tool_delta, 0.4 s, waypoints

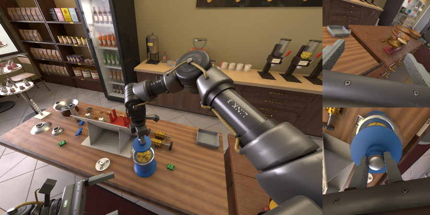R -105 538 429, 0 100 0, 43 0 -90, 29. L -145 423 141, 92 11 38, 40 -20 -90, 110. Base. Camera 817, 0 61 79, 100 0 0

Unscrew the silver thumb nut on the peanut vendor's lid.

R501500500500500398484 L500500501 B500500500
